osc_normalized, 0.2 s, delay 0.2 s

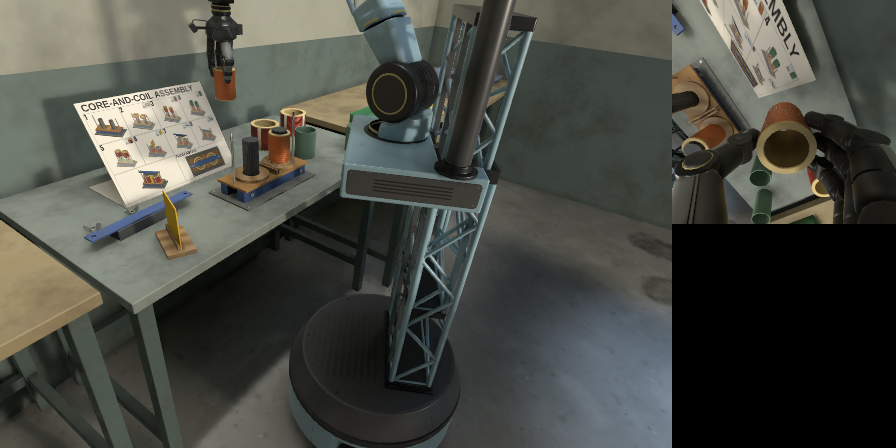R 634 -384 1080, 1 -1 -100, 52 -85 2, 65, tips 0 -42 176, 30 34 177, 0 46 179, -30 35 178. Base. Camera 137 994 1394, 4 -85 -53, -99 -10 8

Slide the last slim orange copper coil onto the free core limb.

[-0.167, 0.256, 0.095, 0.000, 0.005, 0.012, 0.34, 0.000, 0.000, 0.000, 0.000, 0.000, 0.000, 0.000, 0.000, 0.000, 0.000, 0.000, 0.000, 0.000, 0.000, 0.000]
